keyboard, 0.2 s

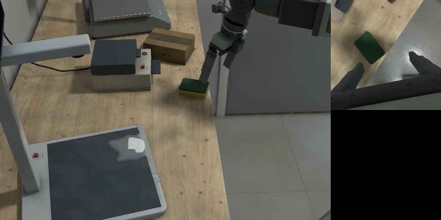R 138 763 1049, -23 97 8, 67 10 74, 110. Camera 840, -1 66 75, 100 2 0

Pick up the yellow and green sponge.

> a24 r9 s2 i5 q9 j5 x32
